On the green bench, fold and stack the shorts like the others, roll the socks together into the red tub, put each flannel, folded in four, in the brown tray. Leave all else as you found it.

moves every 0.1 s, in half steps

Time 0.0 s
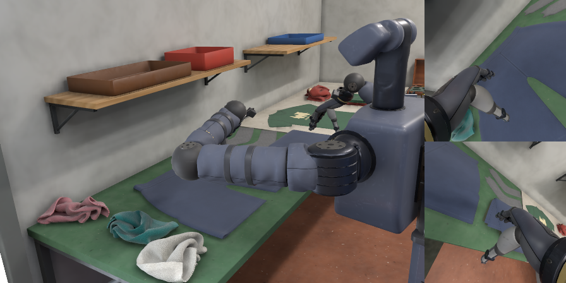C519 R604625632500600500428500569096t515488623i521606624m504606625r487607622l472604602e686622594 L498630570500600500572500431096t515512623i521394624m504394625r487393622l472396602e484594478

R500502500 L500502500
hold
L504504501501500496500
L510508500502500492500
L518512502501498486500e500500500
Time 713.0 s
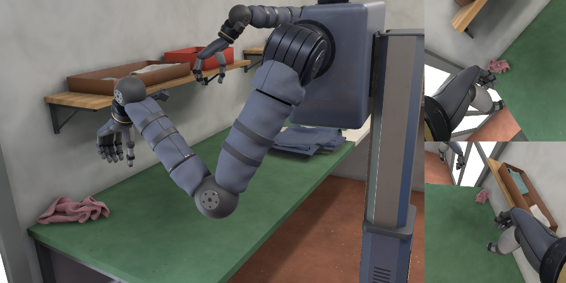C519 R499561582500600501400500491041t515519624i522575625m504575625r487576622l472577609e588521632 L438596502500600500565500424042t515482624i521424626m504424625r488424622l473422609e499601445

B500500441
B500500453
L500502498 B500500468
R497502497 L499504496 B500500484
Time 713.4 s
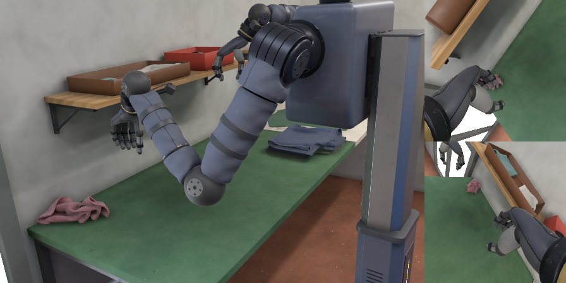C519 R513561594500600501400500506041t515519624i521575625m504575625r487576622l472577609e608521630 L441596523500600499553500415042t515482624i521424626m504424625r488424622l473422609e493601458

R495502495 L497504493
hold
hold
hold
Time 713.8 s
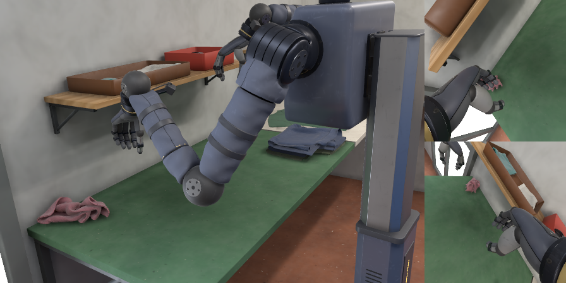C519 R513561593500600501400500506041t515519624i522575625m504575625r487576622l472577609e609521630 L441596523500600500552500415042t515482624i521424626m504424625r488424622l473422609e492601458

hold
R502504500 L502504500
R500512498e500506500 L500512500e495506503
R498526498e500520500 L498526500e493522503
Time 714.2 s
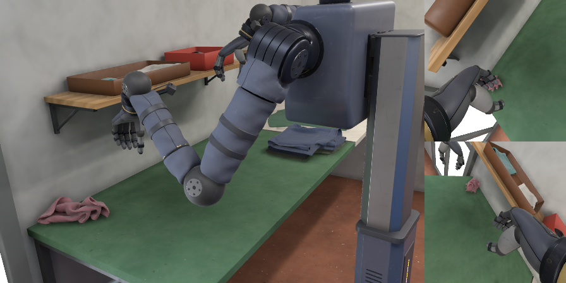C519 R513562593500600501400500506041t515519624i521575625m504575625r487576622l472577609e608521630 L441597523500600500552500415042t515482624i521424626m504424625r488424622l473422609e493601458

R498540500e500534500 L498540500e493536503
R500552502e500542500 L500552500e498542502
R500558502e500546500 L500556500e502544500
R502552500e500542500 L500550500e500542502
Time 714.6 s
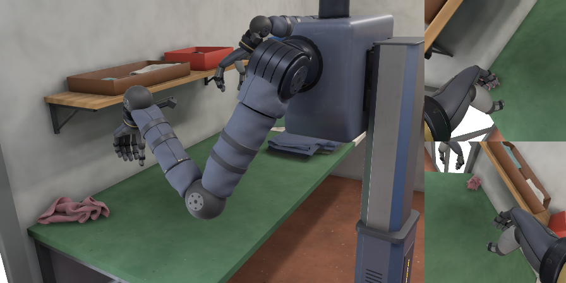C519 R513572594500600501400500506041t515519624i522575625m504575625r487576622l472577609e608531630 L441607523500600500552500415042t515482624i521424626m504424625r488424622l473422609e493610458

R500542498e500538500 L500544500e495538503
R500540498e500536500 L500542500e493538503
R500544500e500538500 L500544500e493538503
R500544500e500538500 L500544500e495538503
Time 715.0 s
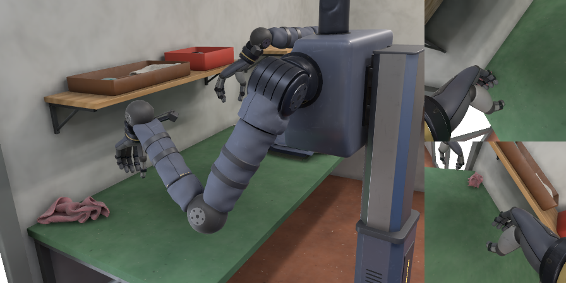C519 R513580593500600501400500506041t515519624i521575625m504575625r487576622l472577609e608540630 L441615523500600500552500415042t515482624i521424626m504424625r488424622l473422609e493619458

R500542500e500536500 L500542500e495538503
R500542500e500536500 L500540500e493538503
R500538500e500536500 L500538500e491538504
R500528500e498530500 L500528500e488534508
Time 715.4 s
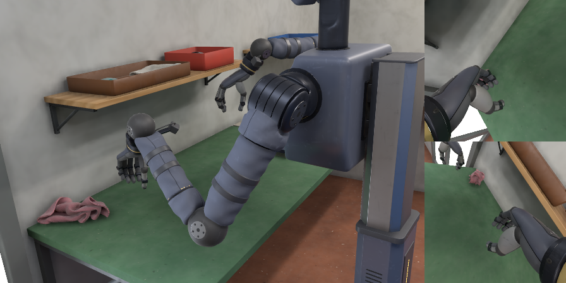C519 R513590594500600501400500506041t515519624i522575625m504575625r487576622l472577609e608548630 L441625523500600500552500415042t515482624i521424626m504424625r488424622l473422609e493628458

R500514500 L500514500e490518508
hold
hold
hold
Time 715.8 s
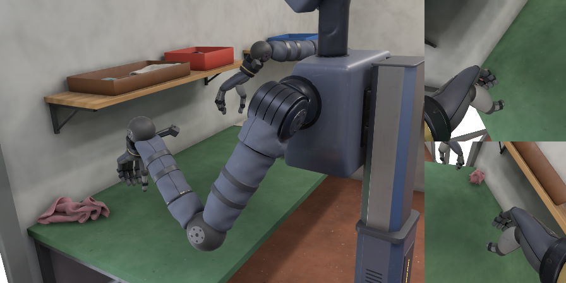C519 R513591594500600501400500506041t515519624i521575625m504575625r487576622l472577609e608550630 L441626523500600500552500415042t515482624i521424626m504424625r488424622l473422609e492631458

hold
L502504498500508502500i500501500
L505504497499516506500r500501500l500501500
L505502497500520508500t500495500i500503500m500501500
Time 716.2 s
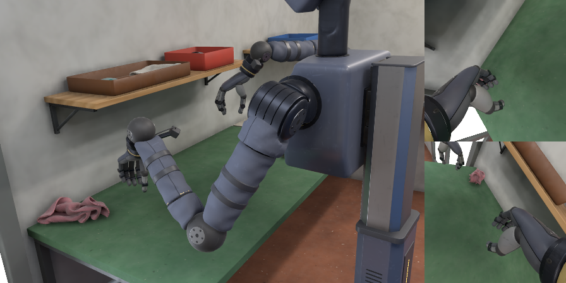C519 R513591594500600501400500506041t515519624i521575625m504575625r487576622l472577609e608551630 L441626523498600499547500412042t515482624i521425626m504424625r488424622l473422609e492631457

L505502497500522508500t500498500i500501500m500502500l500501500
L503504497500524508500t500495500i500503500r500501500l500501500
L503504495498526508500t500501500i500501500m501500500r500501500l500501500
L505504495498526508500t500501500m500501500l500501500
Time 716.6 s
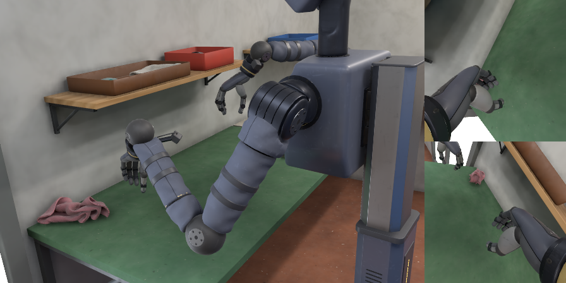C519 R513591594500600501400500506041t515519624i522575625m504575625r487576622l472577609e608551630 L442626522492600500531502405036t515478624i521428626m504426625r488426622l473424609e492630454

L507502495500528508500t500501500r500501500l500501500
L507502495500530510500r500501500l500501500
L505502495500530510500i500501500r500502500l500502500
L505504495500532510500t500496500i500503500m500501500r500501500l500501500
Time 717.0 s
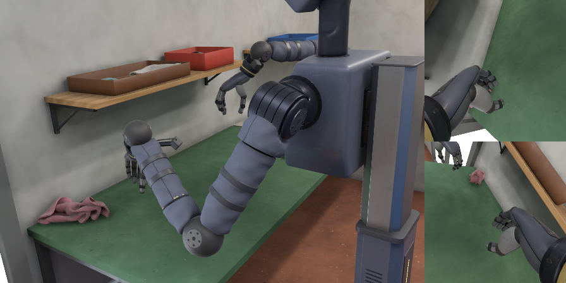C519 R513591594500600501400500506041t515519624i521575625m504575625r487576622l472577609e608551630 L443626521485599502510503401037t515479624i521428626m504427625r488427622l473425609e491629450

L505504495500532510500t500498500i500501500m500502500r500501500l500501500
L505504495500530510500t500495499i500503499l500501500
L505504495500528510500t500501500i500499500m500499500r500501500
L505502495500528508500t500501500i500499500m500501500l500501500
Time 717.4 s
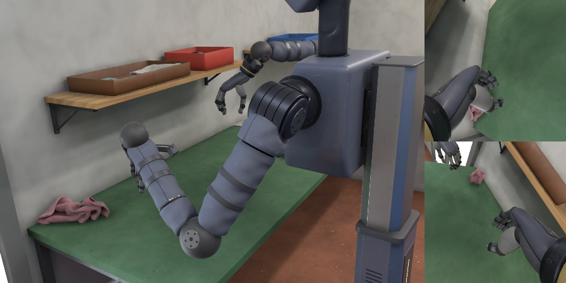C519 R513591594500600501400500506041t515519624i521575625m504575625r487576622l472577609e608551630 L444626520478597506487503401031t515476624i521431625m504428625r488428622l473426609e489627446

L505502495498526508500i500499500m500501500r500501500l500501500
L503502495498524508500t500496500i500503500r500501500
L505504497500522508500t500499500i500501500m500501500r500501500l500501500
L505504497501520506500t500495500i500502500m500501500
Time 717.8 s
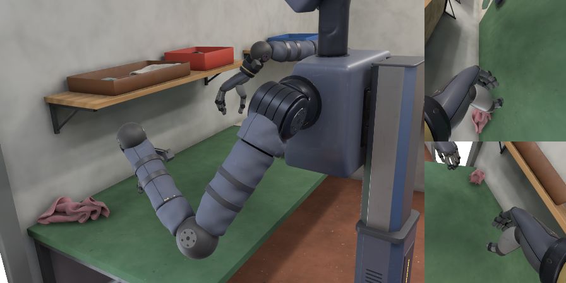C519 R513591594500600501400500506041t515519624i522575625m504575625r487576622l472577609e608551630 L445626520473596510469501405030t515475624i521431625m504429625r488429622l473427609e488626444

L503502497499518506500t500501500i500499500
L500502498499512504500
hold
hold
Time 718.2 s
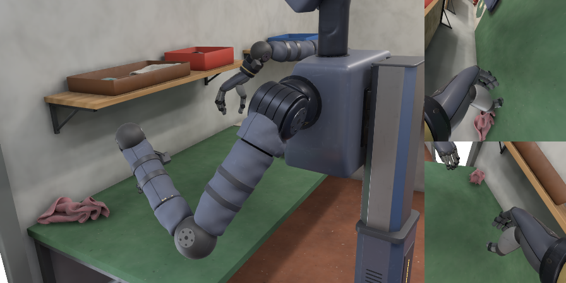C519 R513591594500600501400500506041t515519624i521575625m504575625r487576622l472577609e608551630 L445626519471595512460500408030t515476624i521430625m504430625r488429622l472427609e487625443

hold
Le489488487
Le474466459
L500502498e463448438
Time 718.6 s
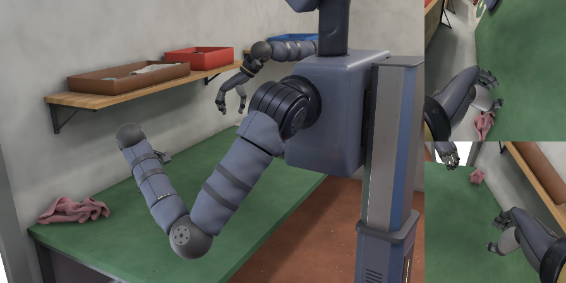C519 R513591594500600501400500506041t515519624i522575625m504575625r487576622l472577609e608550630 L445626520471595512460499408031t515476624i521430625m504430625r488429622l472427609e485622439

Le459438436
Le460432440
R500502500 Le463428447
Le465426453
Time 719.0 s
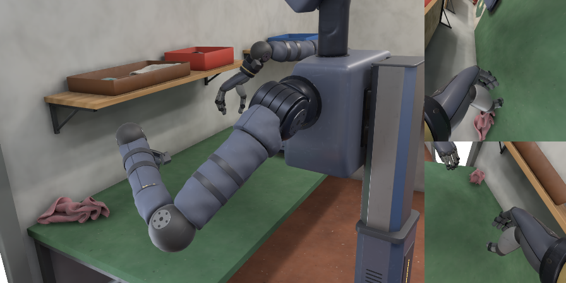C519 R513591594500600501400500506041t515519624i522575625m504575625r487576622l472577609e608551630 L445626519471595511460499408031t515476624i521430625m504430625r488429622l472427609e477609426

Le469428462
Le472428469
Le475430474
Le478434479
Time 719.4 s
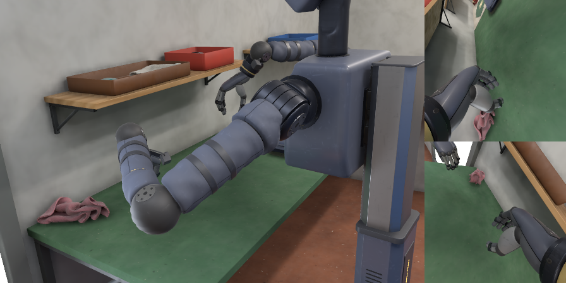C519 R513591593500600501400500506041t515519624i522575625m504575625r487576622l472577609e608550630 L445626519471595512460499408031t515476624i521430625m504430625r488429622l472427609e471594419

Le481440483
Le484446488
Le485448493
Le487450495
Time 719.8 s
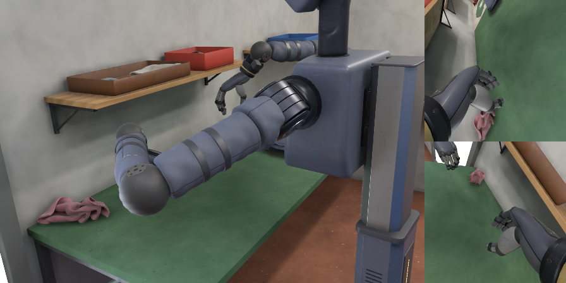C519 R513591594500600501400500506041t515519624i522575625m504575625r487576622l472577609e608551630 L445626519471595512460499408031t515476624i521430625m504430625r488429622l472427609e468583417

Le489454495
Le490458498
Le492462498
Le492460500
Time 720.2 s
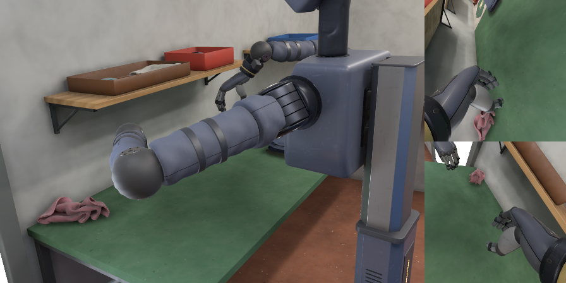C519 R513591594500600501400500506041t515519624i522575625m504575625r487576622l472577609e608551630 L445626519471595512460500408031t515476624i521430625m504430625r488429622l472427609e466574416

Le494464499
Le493466503
Le496468501
Le496468501
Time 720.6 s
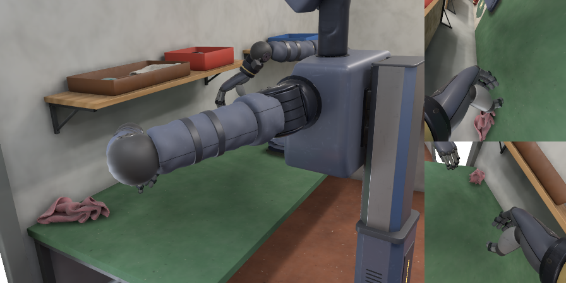C519 R513591594500600501400500506041t515519624i521575625m504575625r487576622l472577609e608551630 L445626519471595512460500408031t515476624i521430625m504430625r488429622l472427609e465567417

Le496468501
Le495468503
Re500494500 Le495464505
Re500498500 Le497466505
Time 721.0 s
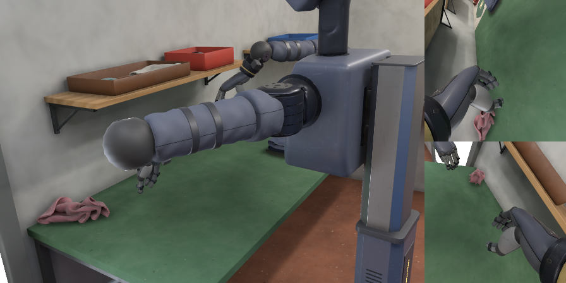C519 R513591594500600501400500506041t515519624i522575625m504575625r487576622l472577609e608550630 L445626519471595512460500408031t515476624i521430625m504430625r488429622l472427609e463560418

hold
hold
hold
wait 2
L502500502
